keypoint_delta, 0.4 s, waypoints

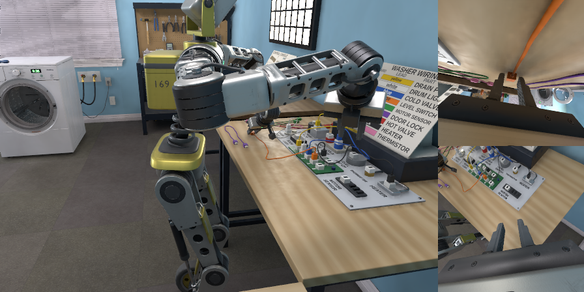R 305 241 660, 27 81 51, 88 0 -47, 28. L 163 497 1371, -26 67 70, -94 -1 -34, 28. Base. Camera 515, 0 39 92, 100 0 0

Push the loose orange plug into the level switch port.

R500500500500500500500500500 L500501501500501499500501499 B500500500
